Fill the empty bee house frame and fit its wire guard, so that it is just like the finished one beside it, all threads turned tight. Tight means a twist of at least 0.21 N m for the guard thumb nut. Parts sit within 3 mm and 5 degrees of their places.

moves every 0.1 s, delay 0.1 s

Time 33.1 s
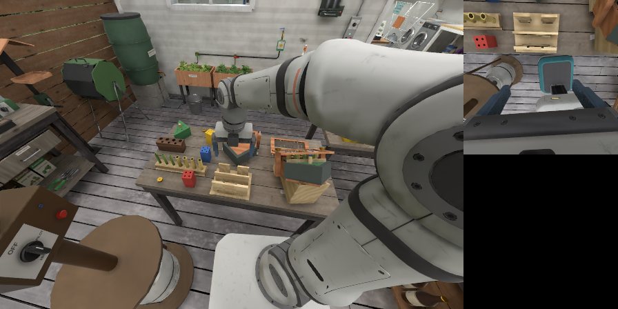C548 R502606342500600500600500494110e538515263 E504548

hold
E510490
E535465
E568432
E597403
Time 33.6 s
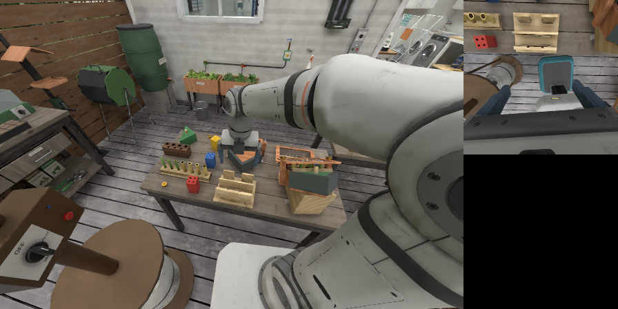C544 R510608341500600500599500486110e541517259 E508544

E612388
E607393
E583417
hold
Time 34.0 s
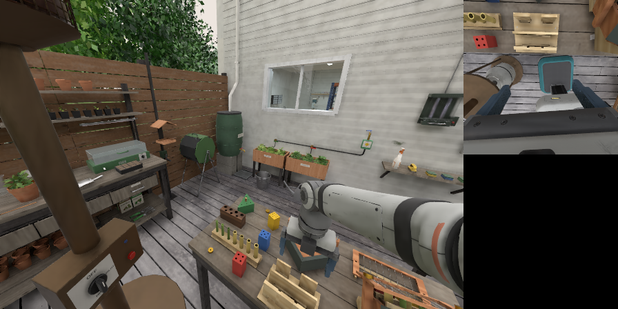C516 R561619321500600500581500442110e550528234 E536516

hold
hold
hold
hold
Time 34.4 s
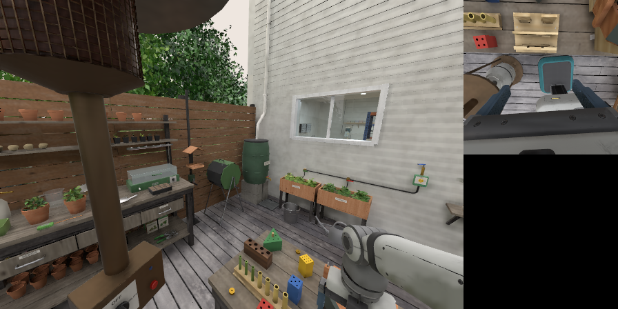C512 R568620316500600500576500435110e551530230 E540512

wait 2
B500500502
B500500510
B500500524
R499500500 B500500542
B500500559
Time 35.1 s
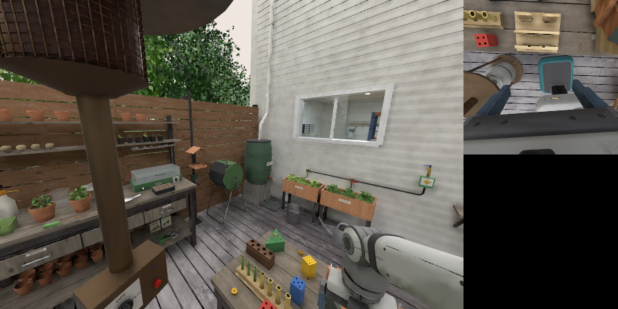C512 R568620316500600500576500435110e551530230 E540512

B501500574
R499500500 B501501587
B502501598
B501501605
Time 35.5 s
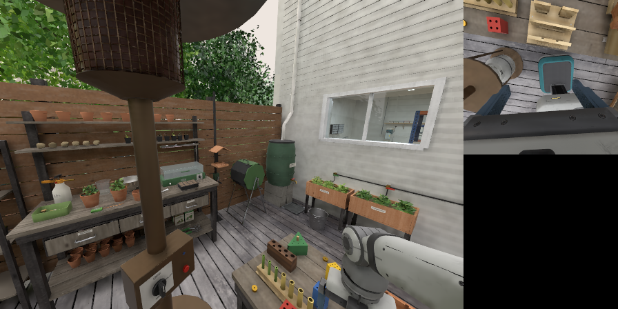C512 R568620316500600500576500435110e551530230 E540512

R500500500 B501501607
B501501606
B501502604
B501502595
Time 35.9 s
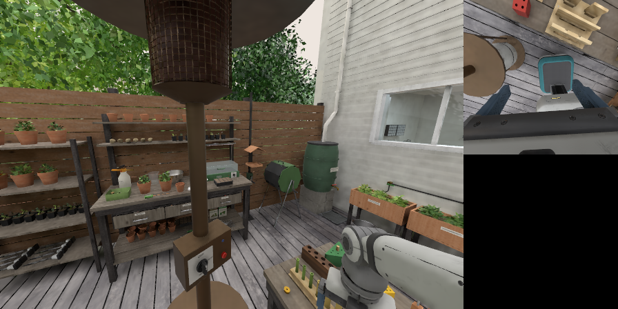C512 R568620316500600500576500435110e551530230 E540512

B499501581
B500503568
B500503551
R501501501 B499503533
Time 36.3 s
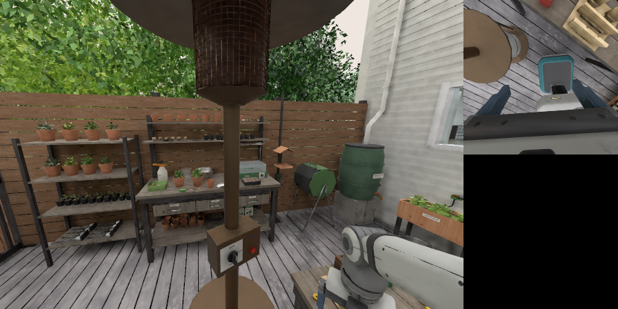C512 R568620316500600500576499435110e551530230 E540512

B503503519
R501499499 B511503511
R501500502 B521503504
B530501497
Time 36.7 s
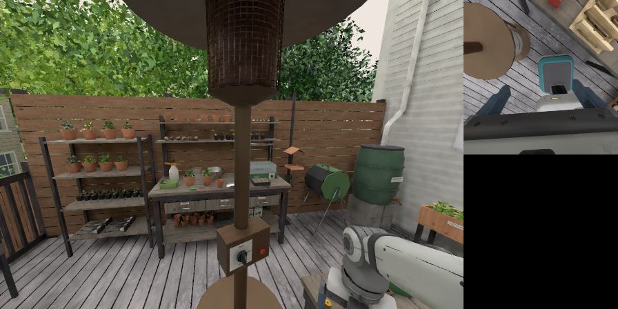C512 R568620316501600500576500435110e550530230 E540512

B538501492
B544500490
B547500490
B547499490
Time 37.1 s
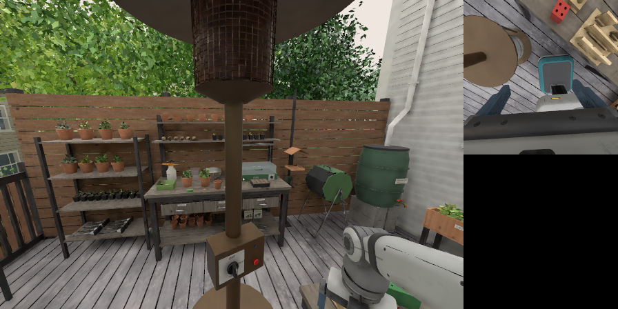C512 R568620316500600500576500435110e549530228 E540512

B545499489
B541499489
B534499489
B525498489
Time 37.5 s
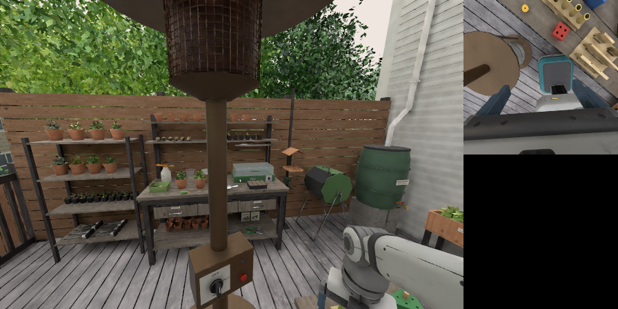C512 R568620316500600500576500435110e549530229 E540512

B515498489
B506498488
B501498480
B500497465
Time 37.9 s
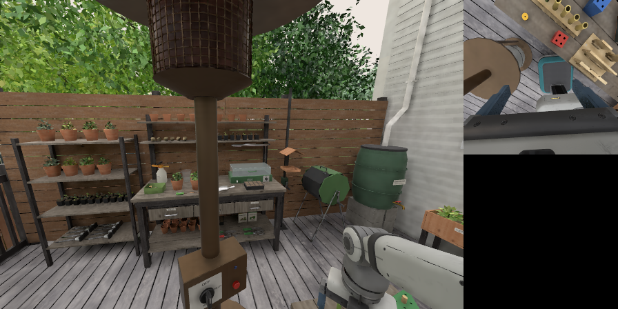C512 R568620316500600500576500435110e550530230 E540512

R502500500 B500497448
B499498430
B499498417
B499497408
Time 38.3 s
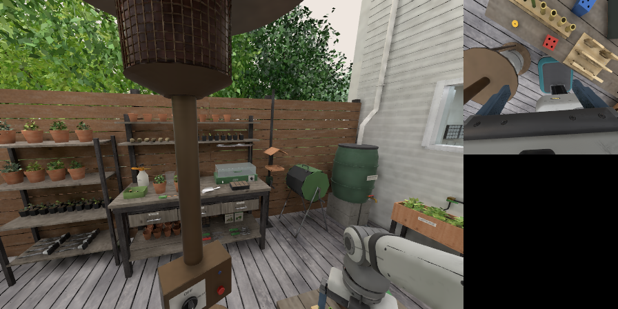C512 R569620316500600500576500435110e550530231 E540512

B500497404
R502501500 B499497405
B499497415
B500496431
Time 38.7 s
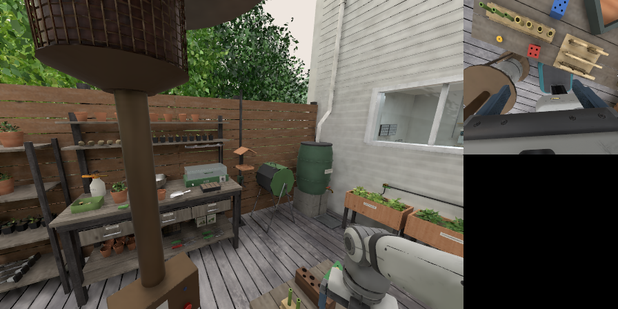C512 R569620315500600500576500435110e551530231 E540512

R500500500 B500496451
hold
hold
R500500500
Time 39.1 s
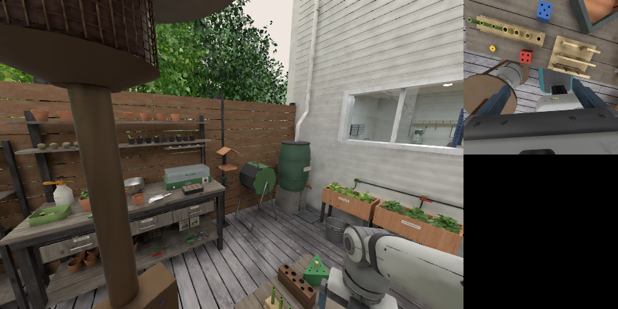C512 R569620316500600500576500435110e551530230 E540512

R500500501
hold
hold
hold
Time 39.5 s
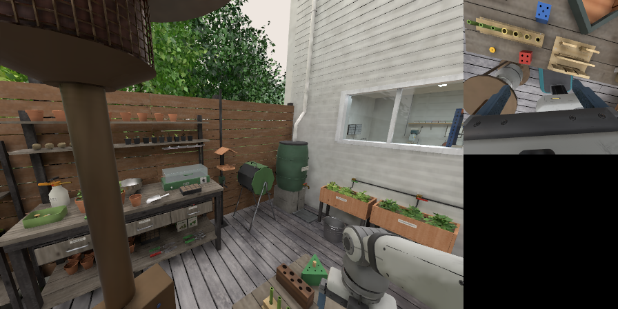C512 R568620316500600500576500435110e551530231 E540512

R500500500
hold
hold
B500500500 E498501
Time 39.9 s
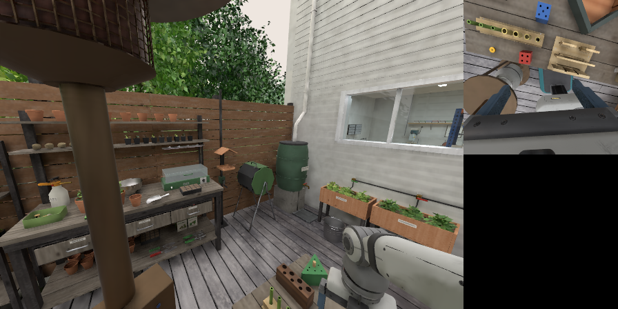C512 R568620316500600500576500435110e551530231 E540512

E484511
E456529
E422552
E390573
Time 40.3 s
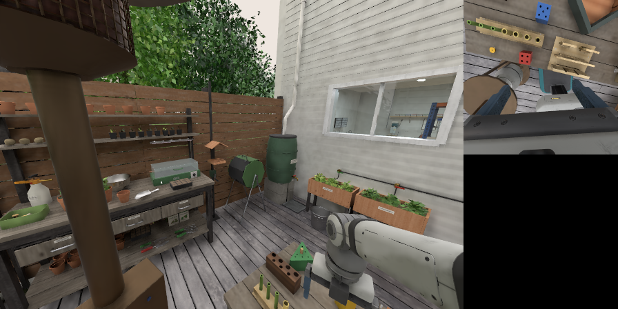C515 R559619322500600500582500443110e550528235 E535515

E368588
E360594
E366590
E386576
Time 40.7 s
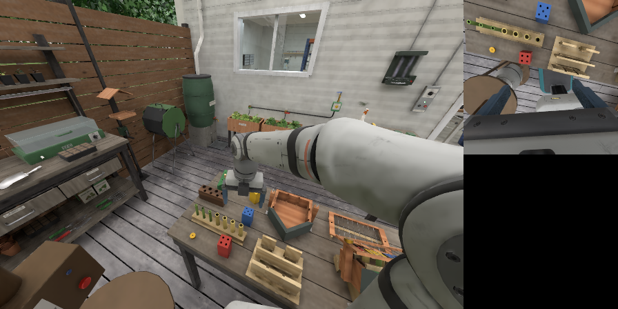C539 R494610340500600500600500501110e536519264 E499539

E417555
hold
hold
hold
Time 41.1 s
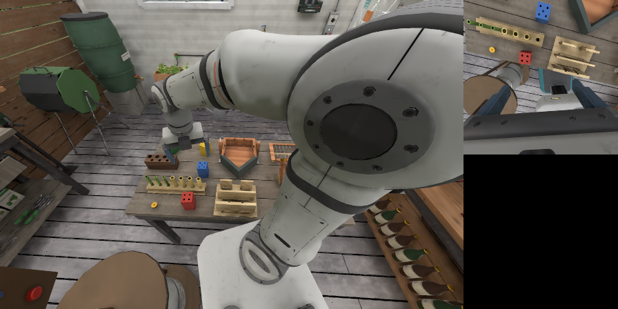C549 R463606336500600500596500528110e525515275 E484549

hold
hold
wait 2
R496504504500498500464
R490509508500495500500
